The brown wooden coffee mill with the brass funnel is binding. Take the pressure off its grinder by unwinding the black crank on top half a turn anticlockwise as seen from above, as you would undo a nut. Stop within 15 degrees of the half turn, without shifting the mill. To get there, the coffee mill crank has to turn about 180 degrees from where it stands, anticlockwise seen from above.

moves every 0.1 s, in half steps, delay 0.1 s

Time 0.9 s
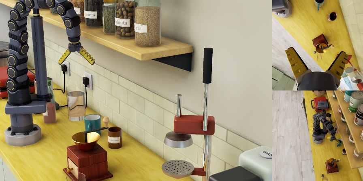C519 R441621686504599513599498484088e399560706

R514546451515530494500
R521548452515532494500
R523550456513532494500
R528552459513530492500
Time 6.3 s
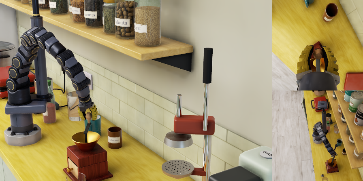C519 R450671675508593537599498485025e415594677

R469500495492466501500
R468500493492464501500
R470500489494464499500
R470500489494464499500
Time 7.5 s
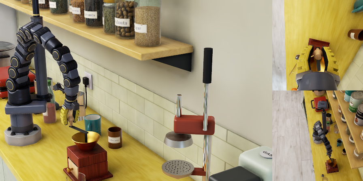C519 R432671666486598516575500566025e410589679

R486500474495464495500
R488500474495464495500
R489500471495464495500
R491500471497464494500
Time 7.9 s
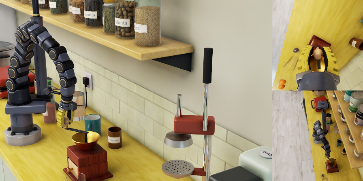C519 R429671661486599509557500582025e408589678

R495500470497466492500
R497500470497464492500
R499498470497464492500
R501498469497464492500
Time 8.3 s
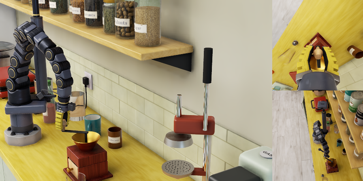C519 R428671654489599503529500596025e404589676

R503500469499464492500
R505500471499466492500
R507498470499466492500
R509498470499464492500
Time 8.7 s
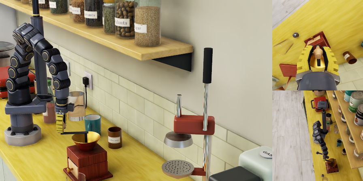C519 R428671648494600500502501600025e402591673

R512500472501464492500
R512500474501466494500
R511500480501474496500
R508500489501484496500
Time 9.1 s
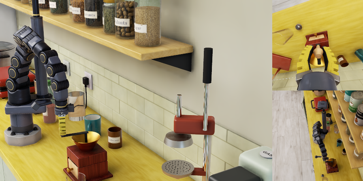C519 R430671642498600499478500598025e402593671

R505500495
hold
hold
R502498500498500500515
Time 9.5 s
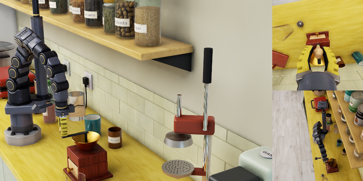C519 R430671641500600500471500596024e402594671

hold
hold
hold
R500496500500502500540
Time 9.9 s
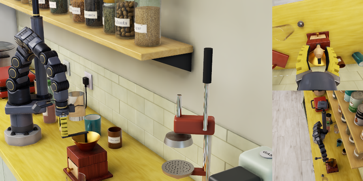C519 R430671641500600499471501596042e403594671

R500478500500500500540
R500456500500500500530
R500436500
R500426500
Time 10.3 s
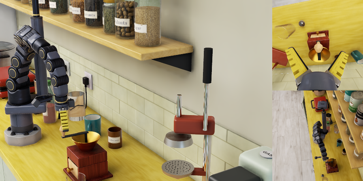C519 R430664641500600499471501596088e402591672

R502436500
R500452502
R500474500
R500492500
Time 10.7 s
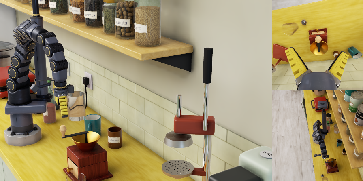C519 R430651641500600499472501596088e401583676

hold
hold
hold
hold
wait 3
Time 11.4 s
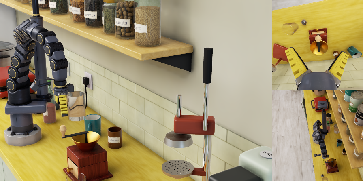C519 R431651641500600499472501596088e401583676

hold
hold
hold
hold
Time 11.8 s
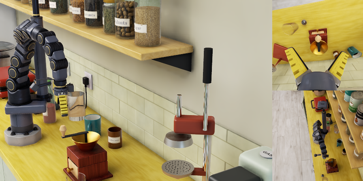C519 R431651641500600499472501596088e401583676

hold
hold
hold
hold
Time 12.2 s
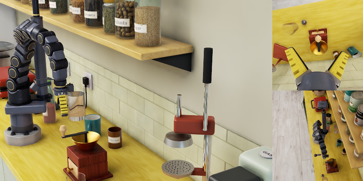C519 R431651641500600499472501596088e401583676

done
